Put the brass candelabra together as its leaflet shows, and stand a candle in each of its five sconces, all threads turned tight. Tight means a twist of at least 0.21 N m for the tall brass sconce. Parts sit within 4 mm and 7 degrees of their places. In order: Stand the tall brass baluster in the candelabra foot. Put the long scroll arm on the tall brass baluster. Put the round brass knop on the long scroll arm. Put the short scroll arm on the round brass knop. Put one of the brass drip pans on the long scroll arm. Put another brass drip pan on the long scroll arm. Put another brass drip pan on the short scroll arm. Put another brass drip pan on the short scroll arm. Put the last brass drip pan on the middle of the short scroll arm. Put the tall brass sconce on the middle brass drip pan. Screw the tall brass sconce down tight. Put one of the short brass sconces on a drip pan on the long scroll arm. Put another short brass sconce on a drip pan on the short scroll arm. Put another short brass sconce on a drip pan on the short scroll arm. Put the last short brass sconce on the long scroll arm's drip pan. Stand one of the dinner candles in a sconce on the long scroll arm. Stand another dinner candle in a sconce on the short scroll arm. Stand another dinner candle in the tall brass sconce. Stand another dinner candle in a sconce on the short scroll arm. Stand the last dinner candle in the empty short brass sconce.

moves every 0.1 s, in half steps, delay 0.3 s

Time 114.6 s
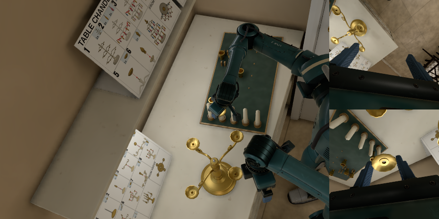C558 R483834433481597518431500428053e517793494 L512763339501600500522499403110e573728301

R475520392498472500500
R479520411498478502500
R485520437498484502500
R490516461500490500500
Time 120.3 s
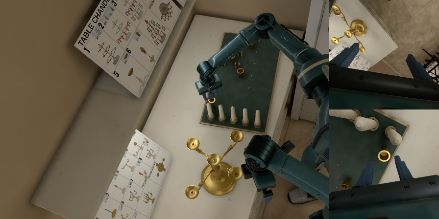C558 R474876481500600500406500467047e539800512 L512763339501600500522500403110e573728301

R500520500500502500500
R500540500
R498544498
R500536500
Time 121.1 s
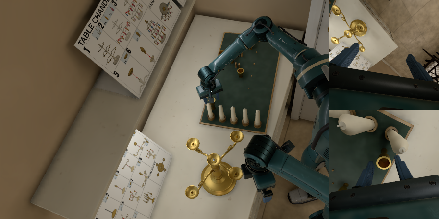C558 R474886481500600500405500468047e538802511 L512763339501600500522500403110e573728301

hold
hold
R500500500502500500460
R500500500502500500460
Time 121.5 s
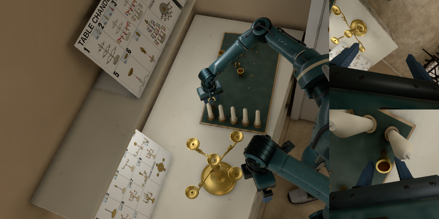C558 R474889481500600500405500468047e537804510 L512763339501600500522500403110e573728301

R500500498500500500460
R500500500498500500467
hold
R500500500
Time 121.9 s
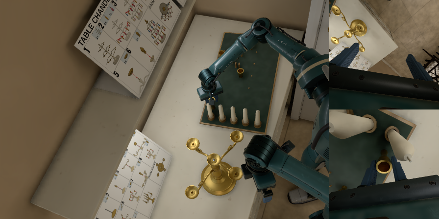C558 R474889481499600501405500468032e537804510 L512763339501600500522500403110e573728301

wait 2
R500478500
R500450498
R501420494500498500500
R506400491500496500500
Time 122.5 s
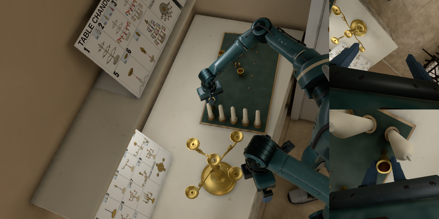C558 R474889481500600500405500468030e537804510 L512763339501600500522500403110e573728301

R510390482500492500500
R515386471500486500500
R519390459500480500500e501474504
R522396448500476500500
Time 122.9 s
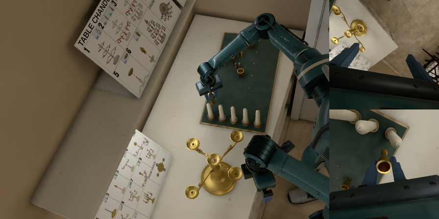C558 R475874480499600500406499466030e540800512 L512763339501600500522499403110e573728301

R525404434500470500500
R528412422500464498500
R526424412500460498500
R524434403500456498500
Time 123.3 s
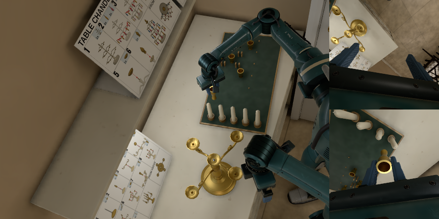C558 R479850471498600500411499454030e542794513 L512763339501600500522499403110e573728301

R519446396500452500500
R512456390500448500500
R505468386500448498500e425480432
R496476382500446500500
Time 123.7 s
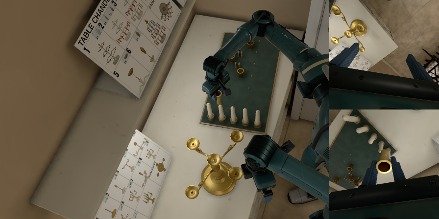C558 R485832453499600500429500430030e533792508 L512763339501600500522499403110e573728301

R486486382498446500500
R479494385498446500500
R470502387500446500500
R462508393500450500500
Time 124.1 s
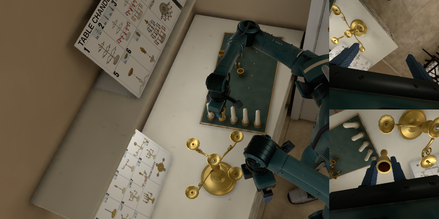C558 R486825431499600501457500410030e517788494 L512763339501600500522499403110e573729301

R463514408500458500500
R467518427500466502500
R475518449498476502500
R482516469498486502500
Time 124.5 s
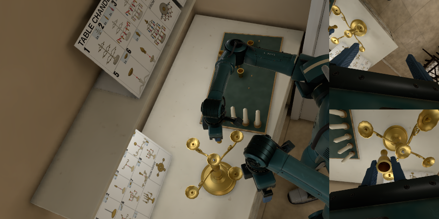C558 R481825405500600501497501400030e504787472 L512763339501600500522499403110e573729301

R489510487500492502500
R497504497500498500500
hold
hold
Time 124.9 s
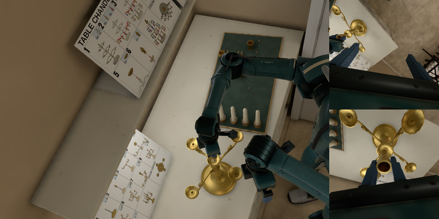C558 R475829390499600500521500402030e501789460 L512763339501600500522499403110e573729301

hold
R498502502
R497508503498500500500
R500510502
R500510500
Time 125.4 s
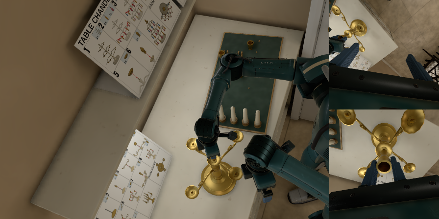C558 R474829390499600500522500403030e501789459 L512763339501600500522499403110e573729301

R500510500
R500510500
R500510500
R500510500
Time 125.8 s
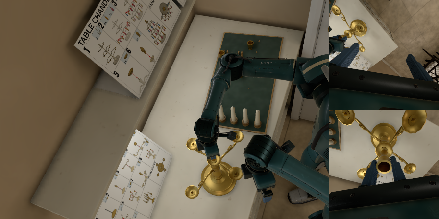C558 R474831390500600499522499403030e501790460 L512763339501600500522500403110e573729301

hold
hold
hold
R502500500500528500500
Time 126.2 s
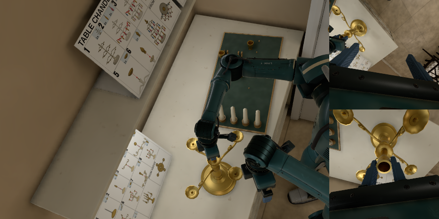C558 R474833390500600499522499403030e501791460 L512763339501600500522500403110e573729301

R502500500500562500500
R500500502500588500500
R500498502500606500500
R500498502500614500500
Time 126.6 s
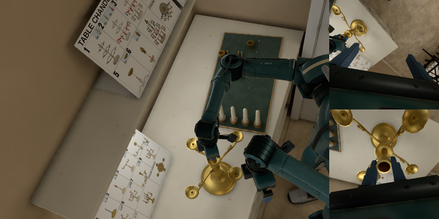C558 R474834390500600499514499401030e501791460 L512763339501600500522500403110e573729301

R500498502500614500500e501494504
R501498504500616500500
R501498504500616500500
R502498502500616500500
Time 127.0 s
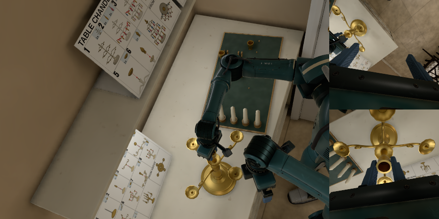C558 R474834390499600499451499413030e501792460 L512763339501600500522500403110e573729301

R502498502500616500500
R502498502500616500500
R502498502500616500500
R502498500500616500500
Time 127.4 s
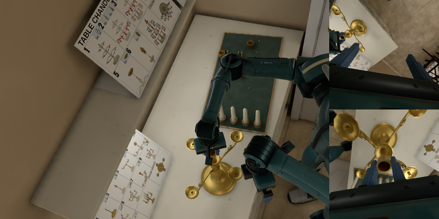C558 R474834390499600499400499492030e501791461 L512763339501600500522500403110e573728301

R502498500500616500500
R502498500500616500500e502494502
R502498500500616500500
R502498500500616500500
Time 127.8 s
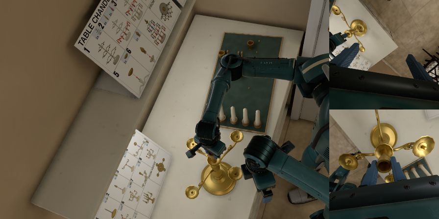C558 R474834390499600500423499564030e501791460 L512763339501600500522500403110e573728301

R502498500500616500500
R502498500500616502500
R500498500500614502500
R500498500498616500500
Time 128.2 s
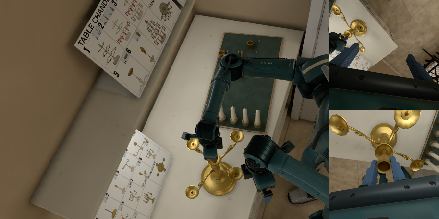C558 R475834390499600500511500599030e501790460 L511763339501600500522500403110e573729301

R500498500498614500500
R500498502500596500500
R500498502500574500500
R500498502500542500500
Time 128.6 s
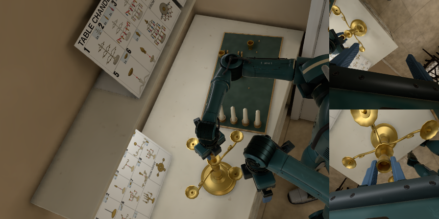C558 R474834390499600500577500564030e501790460 L512763339501600500522500403110e573728301

hold
hold
R502500502500500500513
hold
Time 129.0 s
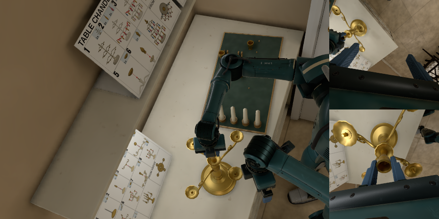C558 R474834390500600500600500503030e501791460 L512763339501600500522500403110e573728301

hold
R500500498
R500500498500494500500
R500500500500470500500
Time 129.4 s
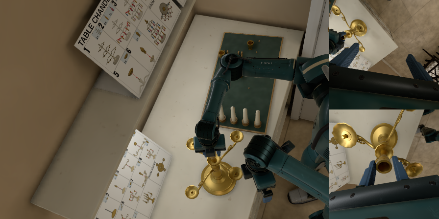C558 R474834390500600500600500501038e501791460 L512763339501600500522500403110e573728301

R500500500500442500500
R500500500500416500500
R500500500500398500500
R502500500500388500500
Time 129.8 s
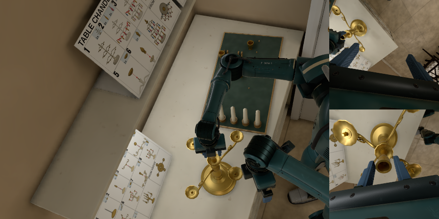C558 R475834390500600500600500506043e501791460 L512763339501600500522500403110e573728301

R502500502500386500500
R500500502500388502500
R500500500500388502500e501496504
R500500500500386500500
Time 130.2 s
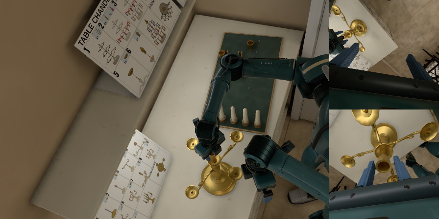C558 R475834390500600500567500575043e501791460 L512763339501600500522500403110e573729301

R500500500502388500500
R500502500502388500500
R500500500500388500500
R498500502500388500500
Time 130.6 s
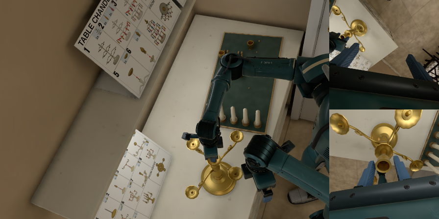C558 R475834390499600499498501600043e501791461 L512763339501600500522499403110e573728301

R500500502500386500500
R500500500500386500500
R500500500500388500500
R498500500502388500500
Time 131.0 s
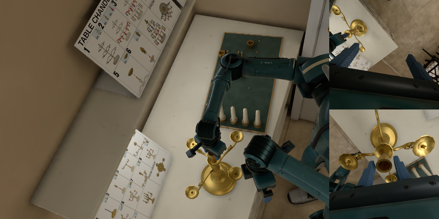C558 R475834390499600499423500564043e501791461 L512763339501600500522500403110e573728301

R500500500502388500500
R500500498500386500500
R500502498500386500500
R500502500500388500500
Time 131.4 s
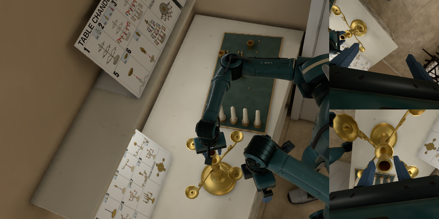C558 R474834390499600499404499473043e501791461 L512763339501600500522500403110e573728301

R500500500500388500500
R500500500502388500500
R500500500502386500500
R500500500500388500500
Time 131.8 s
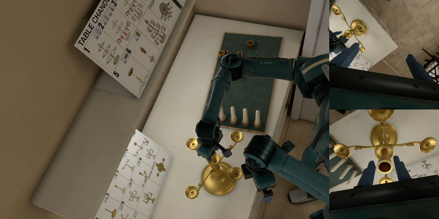C558 R474835390499600499457498410043e501792461 L512763339501600500522500403110e573728301

R500500500500390500500
R500500500502406500500
R500500500502428500460
R500500500500460500460
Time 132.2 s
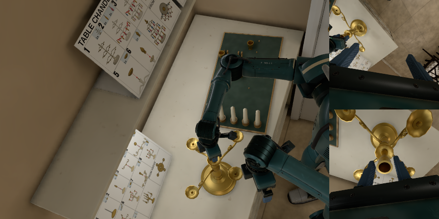C558 R474834390499600499540499408043e501792461 L512763339501600500522500403110e573728301

R500500500500486500460
hold
R500500500500506500500
R500500500500530500500
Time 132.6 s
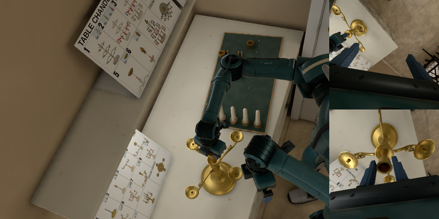C558 R474835390499600499582500442031e501792460 L512763339501600500522500403110e573728301

R500500500500558500500e500494500
R500500500500584500500
R500500500500604500500
R500500500500612500500
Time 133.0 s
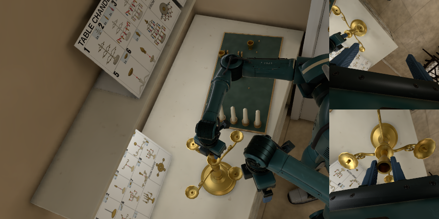C558 R475835390499600499576500436030e501792460 L512763339501600500522500403110e573728301

R500500502498612500500
R500500502498612500500
R500500502500612500500
R500500502500614500500
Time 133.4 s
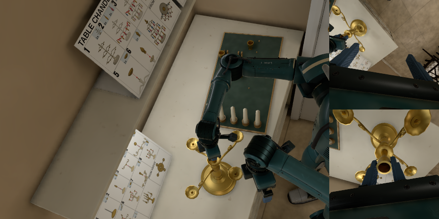C558 R475835390499600499514500401030e501791460 L512763339501600500522500403110e573728301

R499500504500614500500
R499500504500614500500e501494504 Le500502500
R499500504500612500500
R501500504500614502500
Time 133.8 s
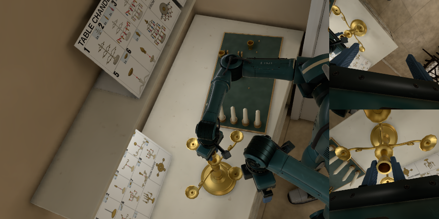C558 R475835390499600499435499424030e501791460 L512763339501600500522500403110e573728301

R501500504500614502500
R501500504500612500500
R501500504500612500500
R503500505500612500500
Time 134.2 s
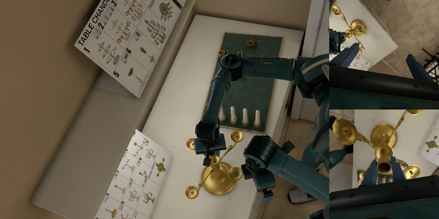C558 R474835390499600500400499500030e501791460 L512763339501600500522500403110e573728301

R503500505500612500500
R503500505500614500500
R503500503500614500500
R503500503500612500500
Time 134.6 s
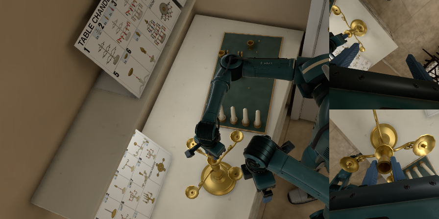C558 R474835390499600500434500575030e501791460 L511763339501600500522500403110e573728301

R503500503500612500500
R504500501500612500500
R504500501500612500500e503494507
R504500501500612502500
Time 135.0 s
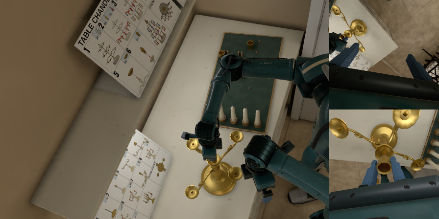C558 R474835390499600500504500600030e501791460 L511763339501600500522500403110e573728301

R504500501500610502500
R502500500498594500500
R502500500498572500500
R502500500500540500500
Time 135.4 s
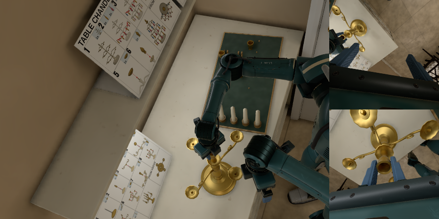C558 R474835390500600500578500563030e501790460 L511763339501600500522500403110e573728301

R502500500500514500500
hold
hold
R502500500500498500513
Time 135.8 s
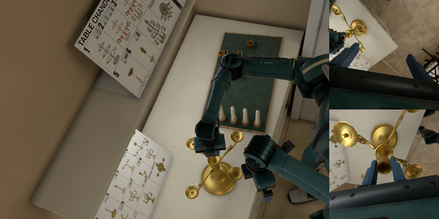C558 R474835390500600500600500503030e501791460 L512763339501600500522500403110e573728301

hold
R500500500
hold
R498500500500496500500
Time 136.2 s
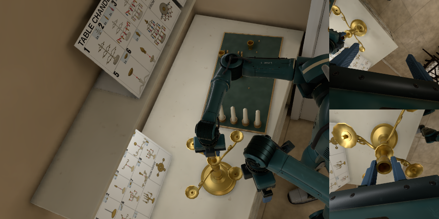C558 R474835390500600500600500502036e501791460 L512763339501600500522499403110e573728301

R500500500500472500500
R500500500500442500500
R500500500500416500500
R500500500500398500500
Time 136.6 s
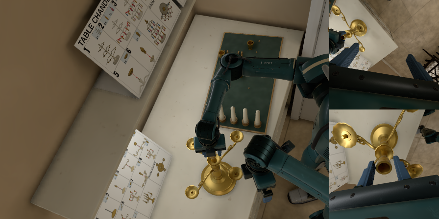C558 R474835390500600500600500504043e501791460 L512763339501600500522500403110e573728301

R500500500500388500500
R500500500500386500500
R500500500502388500500
R500500500502388500500
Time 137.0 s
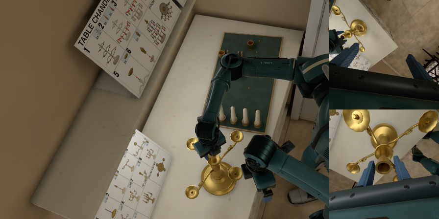C558 R474835390500600500581501559043e501791460 L512763339501600500522500403110e573728301

R500500500500388500500
R500500500500388500500
R500500500500386500500
R500500498500386500500
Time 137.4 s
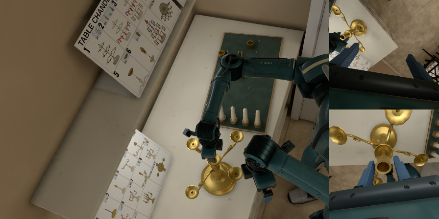C558 R474835390499600500519500598043e501791460 L512763339501600500522500403110e573728301

R500500500500388500500
R500500500500388500500
R500500500500386500500
R500500500500386500500
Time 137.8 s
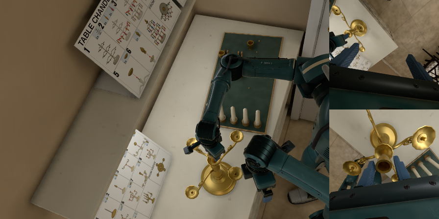C558 R474835390499600500438499579043e501791460 L512763339501600500522500403110e573728301

R500500500502388500500
R500500500502388500500
R500500500500388498500
R500500500500388498500e500496500
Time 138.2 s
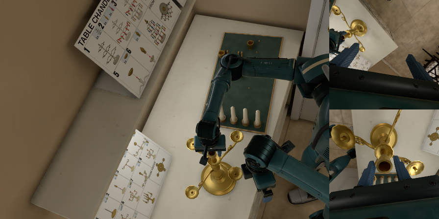C558 R474835390499600499400499493043e501792461 L512763339501600500522500403110e573728301

R500500500500386500500
R500500500500388500500
R500502500502388500500
R500500500502388500500
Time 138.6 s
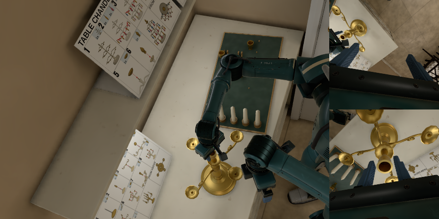C558 R474835390499600499439499421043e501791460 L512763339501600500522499403110e573728301

R500500500500386500500
R500500500500390500500
R500500500500408500500
R500500500500428500460
